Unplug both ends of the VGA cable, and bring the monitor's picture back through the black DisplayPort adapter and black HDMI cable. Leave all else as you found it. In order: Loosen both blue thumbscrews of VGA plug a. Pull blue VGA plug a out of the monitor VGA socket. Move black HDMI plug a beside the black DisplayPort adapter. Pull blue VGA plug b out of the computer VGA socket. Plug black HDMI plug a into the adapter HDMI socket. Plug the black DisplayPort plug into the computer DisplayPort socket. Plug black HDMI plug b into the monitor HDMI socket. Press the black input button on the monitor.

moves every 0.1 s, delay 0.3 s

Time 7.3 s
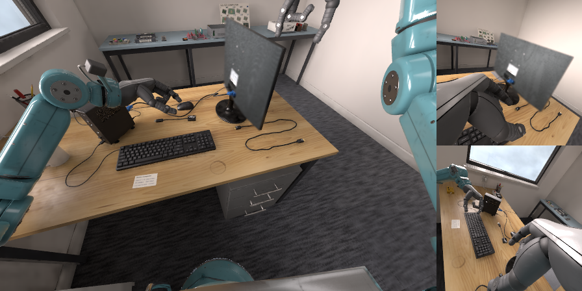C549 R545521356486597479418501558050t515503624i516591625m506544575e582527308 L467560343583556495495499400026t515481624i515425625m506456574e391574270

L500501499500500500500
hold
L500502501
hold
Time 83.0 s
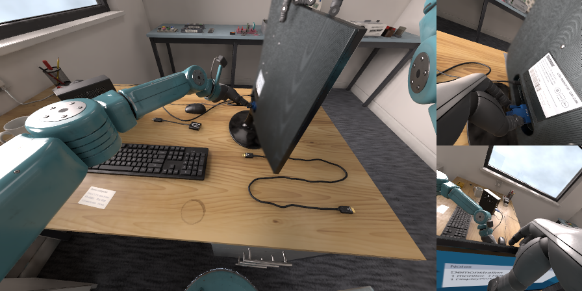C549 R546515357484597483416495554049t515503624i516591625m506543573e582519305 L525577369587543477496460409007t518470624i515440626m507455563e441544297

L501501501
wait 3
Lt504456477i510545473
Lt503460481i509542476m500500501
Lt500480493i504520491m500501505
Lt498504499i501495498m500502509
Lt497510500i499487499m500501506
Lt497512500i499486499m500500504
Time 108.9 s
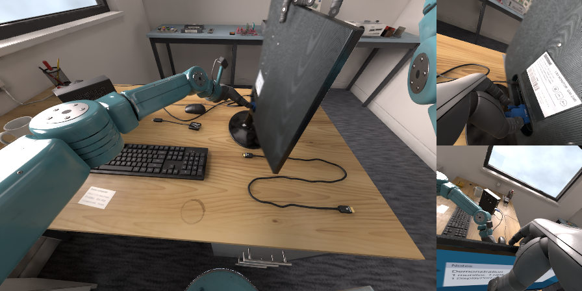C549 R546515357484597483416496554049t515503624i516591625m506543574e582519305 L526578369587543477495462408007t518471624i516441625m506456572e442545297

Rm501500501 Lt503457478
L498505503498499501500t501466485i506532483
L498505503495499501500t498489497i502509496m500501501
L498505503494500501500t497507500i500489500m500500502
L499505503494500501500t497510500i499485500m500500502
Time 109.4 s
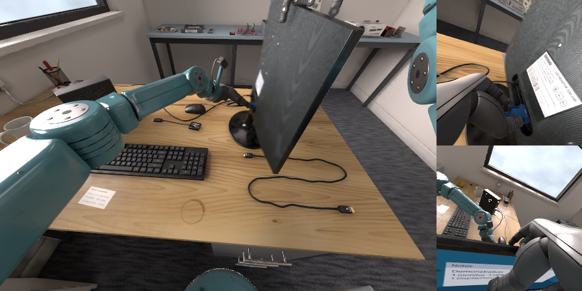C549 R546515357484597483416496554050t515503624i516591625m506543574e582519305 L526578369587543477495461408007t518470624i516441625m506455571e443545297

Rm500500501 Lt497511500i499484500m500500502
Lt498507500i499492500m500501502
Lt500502500i500499500m500501503
Lt500499500
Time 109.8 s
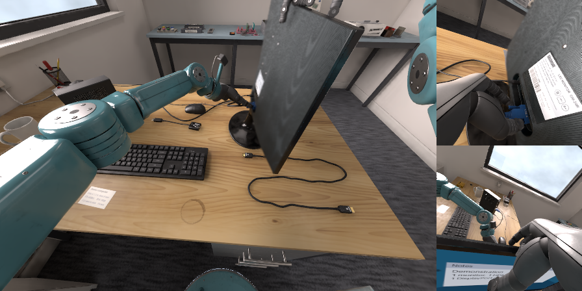C549 R546515357484597483416495554050t515503624i516591625m507543574e582520305 L526578369587542474495454411020t516478624i516429625m506456572e447545297

Lm500500503
Rm500499501 L500506501
L500506501503500500500
L500505501507500500500
L500505500511500499500
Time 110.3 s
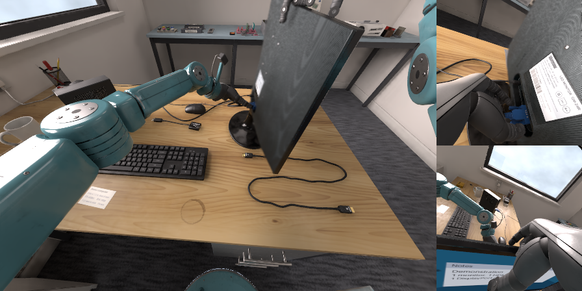C549 R546515357484597483416495554050t515503624i516591625m506544574e582520305 L526578370587542474496454411024t515481624i515426625m506457575e447545297

L500505500514500499500m500499501
L500506500516500499500
L500505500516500499500m500498501
L500505500510500499500
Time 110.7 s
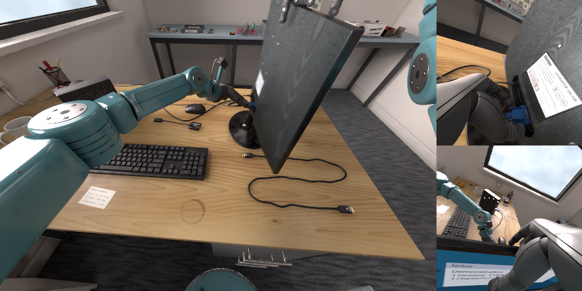C549 R546515357484597483416495555049t515503624i516591625m506543574e582520305 L526578369587545481496469405024t515481624i515426625m506457575e439546297

hold
L500506501
Rm499500501
Lt500499500i500501500m499500501
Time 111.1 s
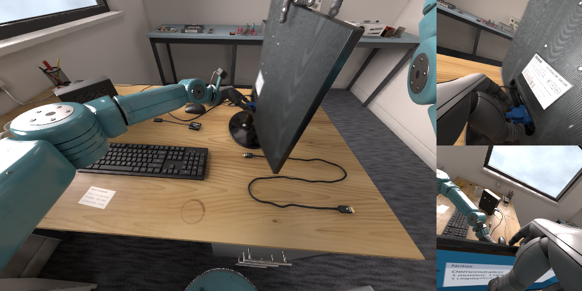C549 R546515357484597483416495555049t515503624i516591625m506543574e582520305 L526577369588547488495484401025t515481624i515426625m507456574e435546297

Lt500496500i500504500
Rm500500501
Lt500496500i500504500m500500501
Lt500497500i500504500
Lt500502500
Rm501499502 Li500504500
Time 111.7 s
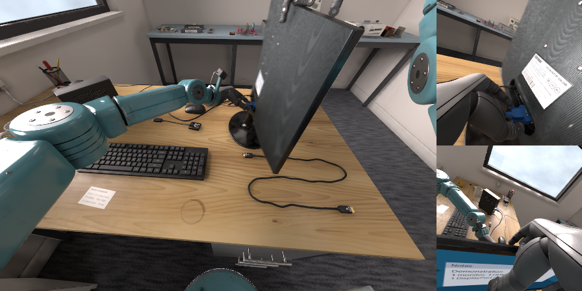C549 R546515357484597483416496555050t515503624i516591625m505544574e582519305 L526577369588546488495484401020t515478624i516429625m506457574e434546297

Li500504500
Li499504500
Li499504500
Li500504500
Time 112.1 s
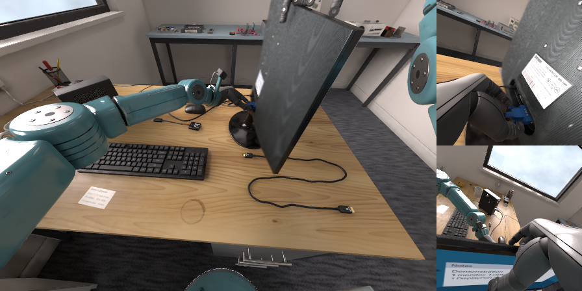C549 R546515357484597483416496555050t515503624i516591625m506544574e582520305 L526577369588546488495484401019t515479624i516433625m506457574e434546297

Lt501495500i501504499m500499500
Lt501481496i503517494m500500498
Lt503466489i506531485m500500497
Lt505456480i509541476m500500497
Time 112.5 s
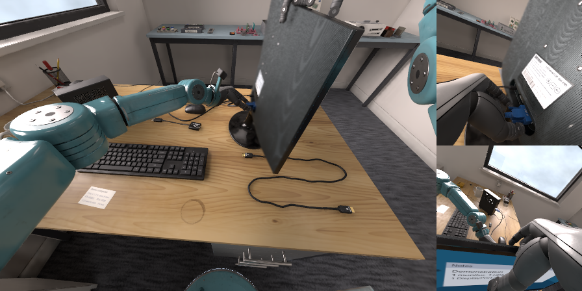C549 R546515357484597483416495554050t515503624i516591625m506543574e582520305 L526577369588546488495484401017t515479624i515436626m506457574e434546297

Lm500500497
Li508537478m500500497
Lt511462482i508536478m500500497
Lt513465483i508536478m500500497
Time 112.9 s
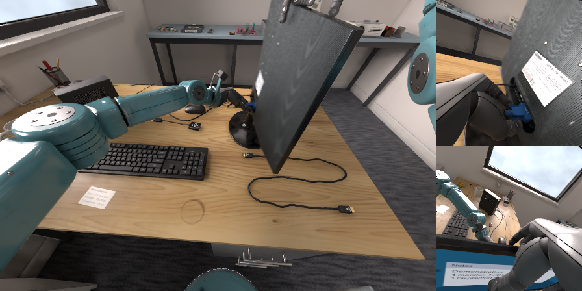C549 R545515357484597483416495554050t515503624i516591625m506543574e582519305 L526579369587547488495484401005t509469622i516443623m506456570e435547297

hold
Lt513473486i508536477m500500497
L498499500497501500500
L498499500494501500500t513471485i508537476m500500497
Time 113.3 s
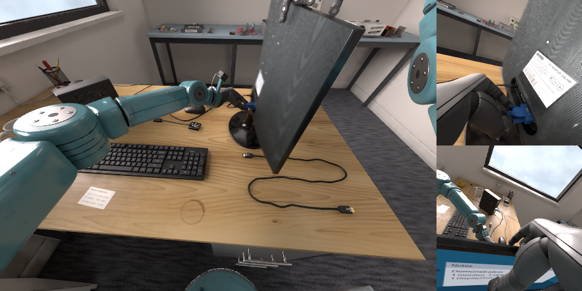C549 R545515356484597483416495554049t515503624i516591625m506543574e582519305 L526579369587547489496484401000t506458619i517445623m507456569e435547297

L498500500492500500500
Rm500500501 L498500500490500500500t514470485i509538476m500500497
L498499501489501500500
L499499501490501499500i509539474m500500497
L499497502490501499500t512470484m500500497
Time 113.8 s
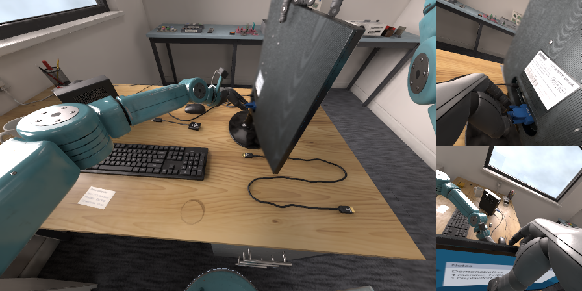C549 R545515357484597483416495554049t515503624i516591625m506543574e582519305 L526579370587547486497476403000t506458619i517446624m507455567e438546297

L499497502490501499500
L499497502492500499500
Rm501500501 L499497502494500499500
hold
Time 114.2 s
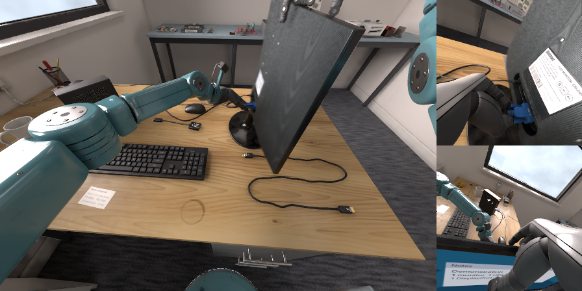C549 R546515357484597483416495554049t515503624i516591625m506543574e582519305 L526580369586545478496462408000t507457619i517448624m507454566e443546297

hold
hold
Rm500500502 L499498502506500498500t512474487i508533478m500501499
L499500502512500498500t509491498i503515492m500501501e480500501
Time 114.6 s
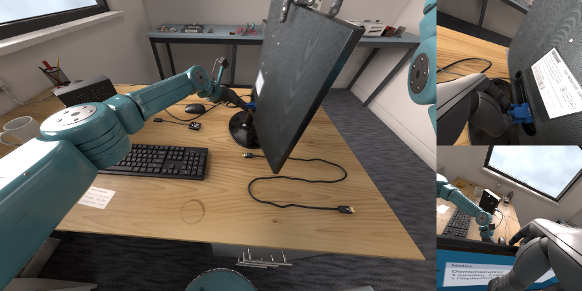C549 R545515356484597483416495554050t515503624i516591625m506543574e582519305 L526580369586544475496456410000t507457619i517449624m507454566e445546297

L499502501515500498500t507513504i499489501m500502505
L499503500516500498500t506523505i498478502m499502508
L500505500516500498500t508525504i498476501m499503506
L501508498515501499500t511526504i499484501m499501506
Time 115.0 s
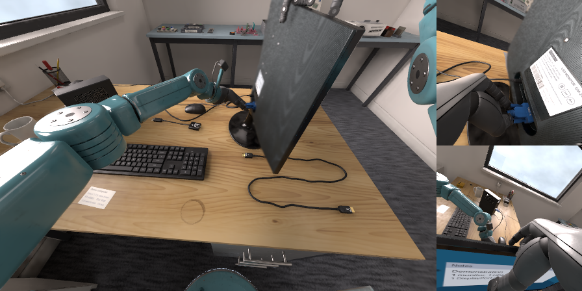C549 R546515357484597483416495554050t515503624i516591625m506543574e582520305 L526580369587546480496466406000t508458620i517448624m507454567e439546297

L502509497514501499500t512521502i500496500
L502510497513501499500t505507500m500498506
L502510498t499496500m500498506
L502510499502501500500t497493500m500498506
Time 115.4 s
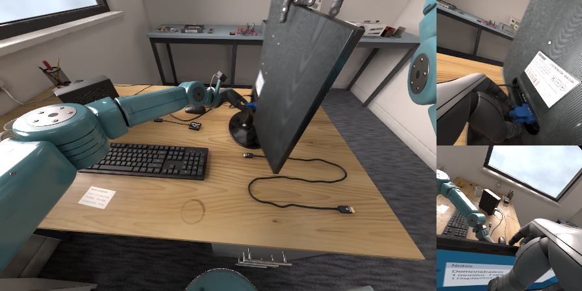C549 R546515357484597483416495554050t515503624i516591625m506543574e582520305 L525579370588547491496490401028t516484624i515424625m506458572e433547297

Lt497494500
L503510499499500501500
hold
L504509499m499498505
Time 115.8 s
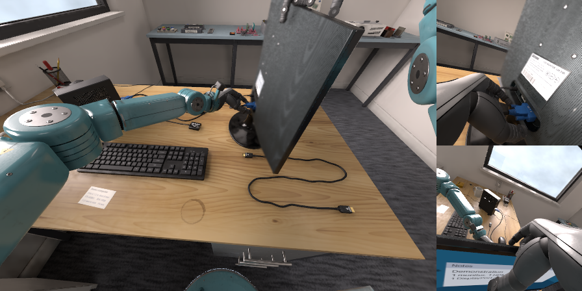C549 R546515357484597483416495555050t515503624i516591625m506543574e582520305 L525579370588547496495500400027t516483624i515425625m506457573e432547297

Rm500500501 L505506499
L506504498
hold
L506506499m500499505
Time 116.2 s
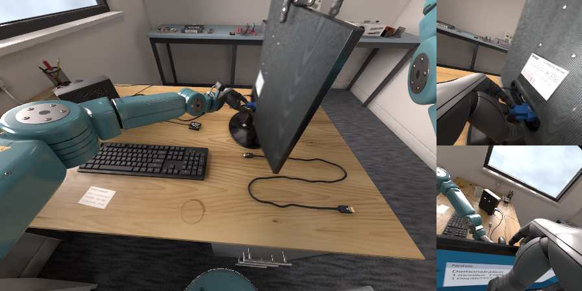C549 R546515357484597483416495555050t515503624i516591625m506543574e582520305 L525579370588547497496500400025t515481624i515425625m506457574e432545297

L506506499
hold
L506506500
L507505503
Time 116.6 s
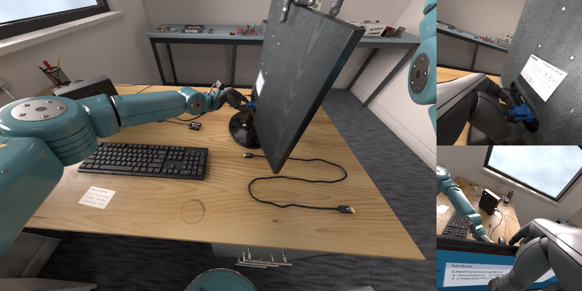C549 R546515357484597483416495555050t515503624i516591625m506543574e583520305 L525578369588547497496500400025t515481624i515425625m506456574e432544297

L507505506
L505507505
L501506504t500499500m500500502
hold
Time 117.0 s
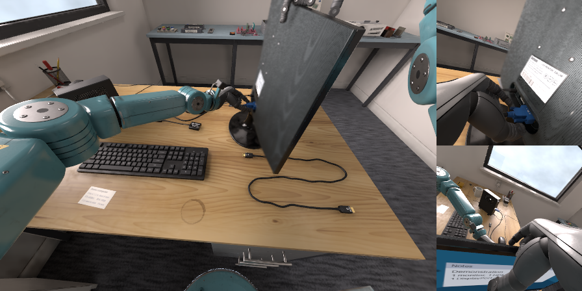C549 R546515357484597483416495555050t515503624i516591625m506544574e582520305 L526578370588547496496500400025t515481624i515425625m506456576e433546297

Rm501499502 Lt500498500
hold
L500501501t500497500m500500499
L500499501
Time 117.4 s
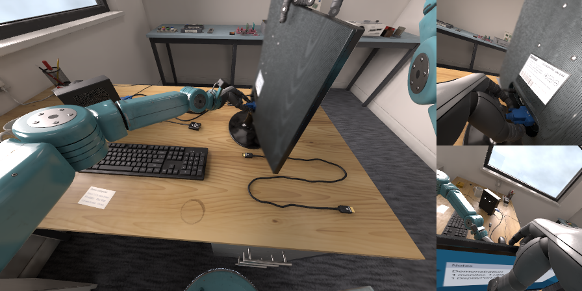C549 R546515357484597483416495554050t515503624i516591625m506544574e582520305 L526579371588547496495500400026t515482624i515425625m506456579e434547297

Rm500499501 L500499502m500500498
Lm500500498
L500500502m500500497
hold
Rm500500501 Lm500500498
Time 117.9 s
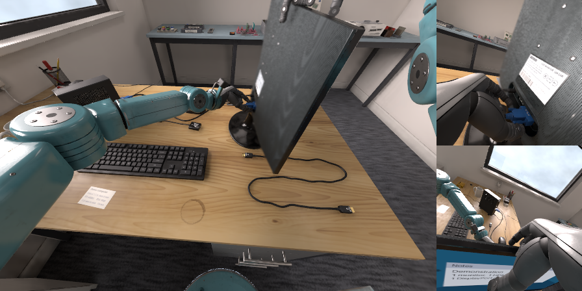C549 R546515357484597483416495554049t515503624i516591625m506543574e582519305 L526578371588548496495499400025t514481625i515425625m506456577e434547297

Lt502497500
hold
L501500503
L501498505t503497499
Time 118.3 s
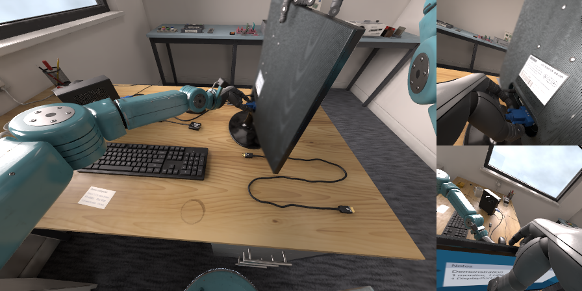C549 R546515357484597483416496554049t515503624i516591625m506543574e582519305 L526578371588548496495500400025t514481625i515425625m506456575e434546297

L500498505
Lt504495499
Lt504493499
Lt505491499
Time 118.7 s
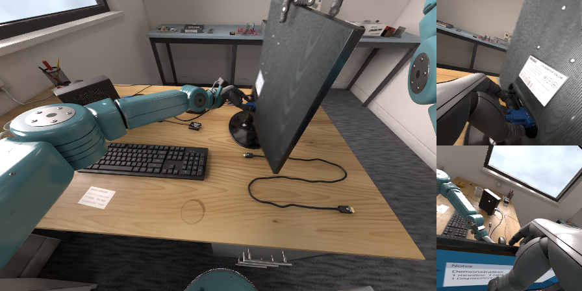C549 R546515357484597483416495554049t515503624i516591625m506543574e582519305 L526577371588548496495499400028t513484625i515425625m506456574e434547297

hold
L501500504t505490499
L501500506t505489499
L500500506t505488499
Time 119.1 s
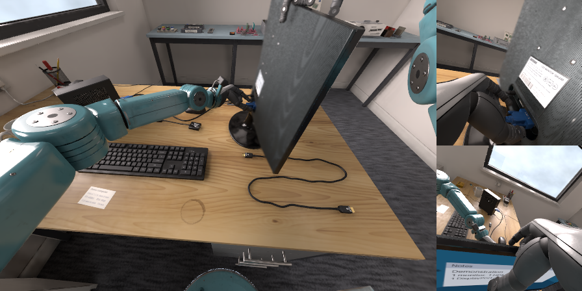C549 R546515357484597483416496554050t515503624i516591625m506543574e582519305 L526577371588548496495500400029t514485624i515425625m506456574e434547297

Lt506486499
hold
Lt506484498
Lt506483498
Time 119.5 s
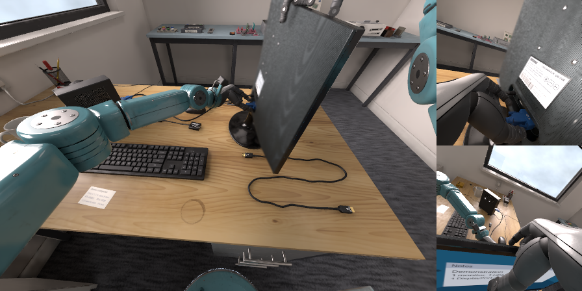C549 R546515357484597483416496555050t515503624i516591625m506543574e582519305 L527578372588548495495500400030t514486625i515425625m506456574e435548297

Lt506482498
L500497504t506481497
L500494502
L500493498t507481497
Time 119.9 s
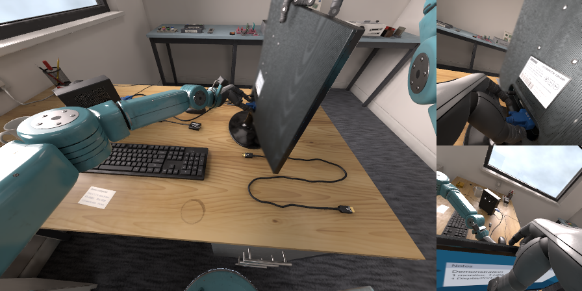C549 R546515357484597483416496555050t515503624i516591625m506543574e582519305 L527578372588548495495500400029t514485625i515425625m506456574e435548297

Rm500500501 L499495494t508481497
L499500493t507483497
Lt502493498
Lt499499500
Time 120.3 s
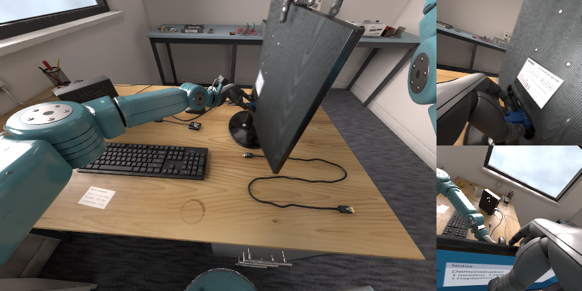C549 R546515357484597483416496555050t515503624i516591625m506543574e582520305 L526575370588547496495500400016t519472623i515425625m506456574e433544297

Lt497503501
Lt496506501
L500501502t496508501
L500497503t496509501
L501497503t497508501
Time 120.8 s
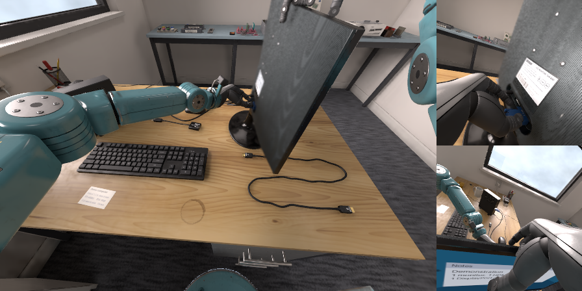C549 R546515357484597483416495555050t515503624i516591625m506543574e582520305 L526576368588547496495500400012t520468622i515425625m506456574e432542297

L501501501t498506501e500497500
L501507499e500498500
L500511500e500502500
L500511501e501505501
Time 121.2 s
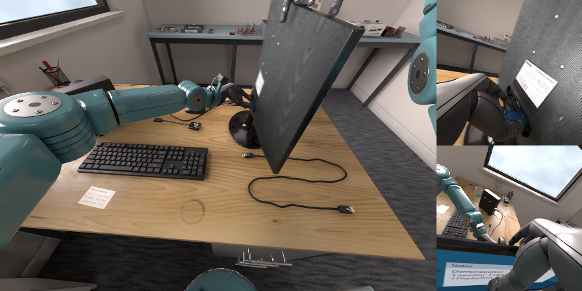C549 R546515357484597483416495555050t515503624i516591625m506543574e582520305 L526574369588548496495499400022t516478624i515425625m506456574e432541297

L501509502e501506500
L501508503m500501500e501506500
Le501504500
hold
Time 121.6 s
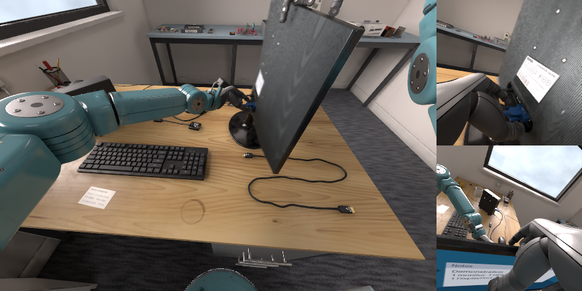C549 R546515357484597483416495555050t515503624i516591625m506544574e582519305 L526577368588547496495500400024t515480624i515425625m506456574e432542297

hold
Lm500500502
L500505502497500500500t500498500i500502500m500499501
L499505503491500500500t500494499i500506499m500499499
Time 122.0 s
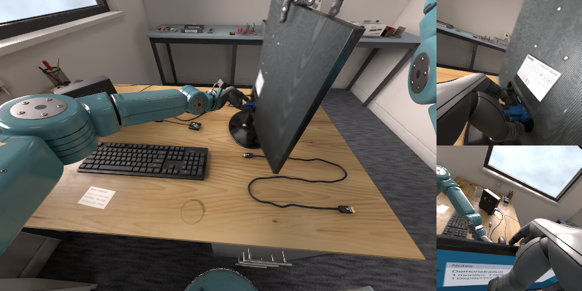C549 R546515357484597483416495555050t515503624i516591625m506544574e582519305 L526578368588548496495500400024t515480624i515425625m506457573e432543297

L499505504487500501500t500499500i500502500m500499501
L499504505485500501500t500501500i500499500
Rm500499501 L498504505485500501500
L499505504486500500500m500500502
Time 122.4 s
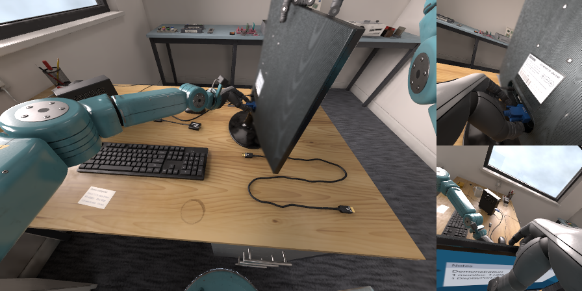C549 R546515357484597483416495555050t515503624i516591625m506544574e582519305 L526577369588547491495490401019t515477624i515429625m506457573e434545297

L499505503490500500500
L499504503495500500500m499499502
hold
L499504502499500500500m499498503
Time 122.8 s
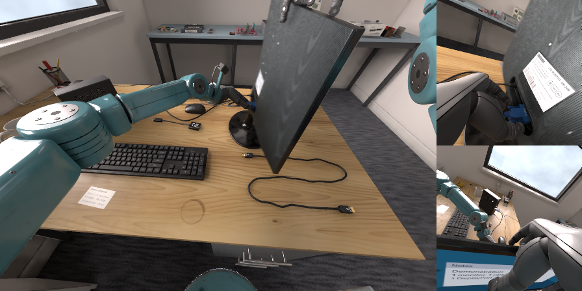C549 R546515357484597483416496555050t515503624i516591625m506543574e582519305 L526577369587545483496472404022t515479624i515427625m507457573e438546297

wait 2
Lt500496500i500504500m500499501
hold
Lt500496500i500505500
Lt500497500i500505500
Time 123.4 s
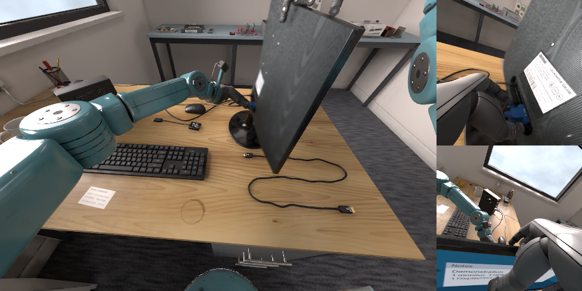C549 R546515357484597483416496555050t515503624i516591625m506543574e582519305 L526577369587545482496470405022t515479624i515427625m506457574e438546297

Lt500502500i500505500
Lt500502500i500505500
L499505503i500505500
Li500505500
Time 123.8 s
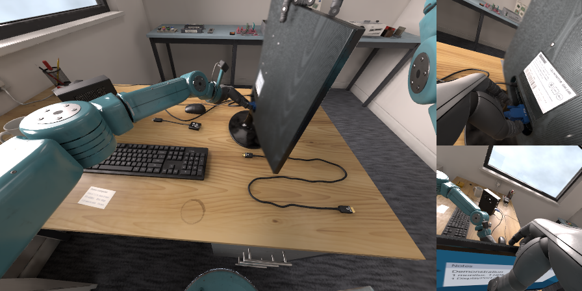C549 R546515357484597483416496555050t515503624i516591625m506543574e582519305 L526577369587545482496470405016t515475624i516432625m506457573e438546297

Lt501485497i502514496m500499500
Lt503468490i505530487m500500498
Lt505455479i508541475m500500497
Lm500500497
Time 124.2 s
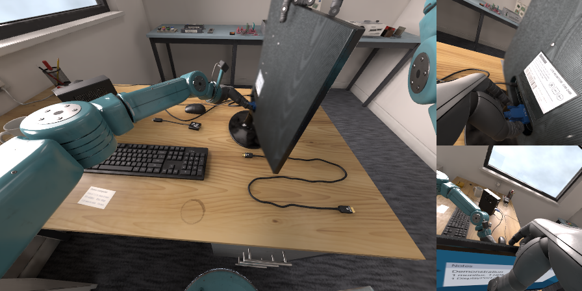C549 R546515357484597483416496555050t515503624i516591625m506543574e582519305 L526577369587545482496470405015t515477624i516437626m506457573e439546297

Lm500500497
Lt501460480i509540476m500500497
Li509541475m500500497
hold
